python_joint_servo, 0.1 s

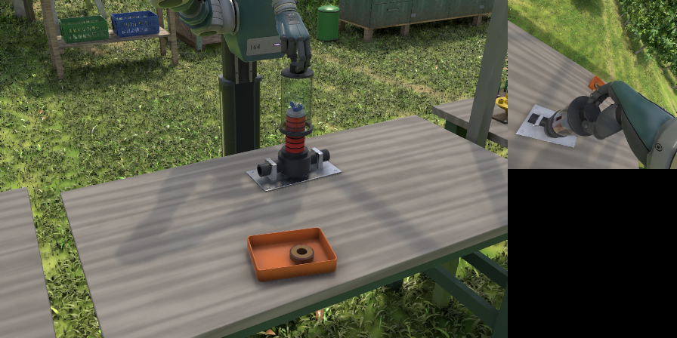R joints 118 33 -90 135 -98 94 -74, 388 -8 335, 0 1 -100, 100 -7 0, 34, tips 15 23 124, 24 72 125, 6 72 125, -10 43 56, -22 41 51. Torso joints 675. Base. Camera 1605 -614 738, -82 32 -47, 37 93 -1
arm.servo_j([2.063, 0.568, -1.578, 2.357, -1.719, 1.637, -1.296])
arm.gripper.move(0.034)
arm.move_thumb(0.015, 0.023, 0.124)
arm.move_index(0.024, 0.072, 0.125)
arm.move_middle(0.006, 0.072, 0.125)
arm.move_ring(-0.010, 0.043, 0.056)
arm.move_little(-0.022, 0.041, 0.051)
torso.move(0.675)
base.move(0.000, 0.000, 0.000)

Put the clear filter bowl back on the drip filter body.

arm.servo_j([1.996, 0.548, -1.640, 2.376, -1.814, 1.620, -1.252])
arm.gripper.move(0.019)
arm.move_thumb(0.018, 0.051, 0.115)
arm.move_index(0.022, 0.057, 0.121)
arm.move_middle(0.006, 0.057, 0.120)
arm.move_ring(-0.010, 0.044, 0.055)
arm.move_little(-0.021, 0.041, 0.051)
